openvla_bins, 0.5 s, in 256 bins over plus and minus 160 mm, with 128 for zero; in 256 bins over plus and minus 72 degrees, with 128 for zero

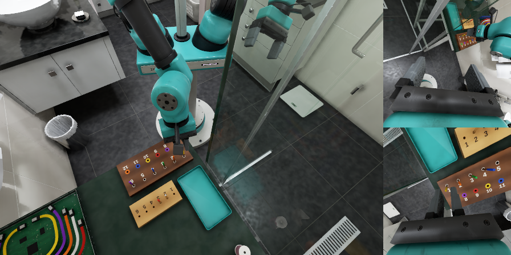R -33 55 573, 9 74 67, -96 25 -15, 18. L 217 -244 568, -34 91 22, -89 -24 -40, 86. Camera 630, 0 -51 -86

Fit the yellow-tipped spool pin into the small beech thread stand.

131 126 135 128 129 128 48 128 128 128 128 128 128 233
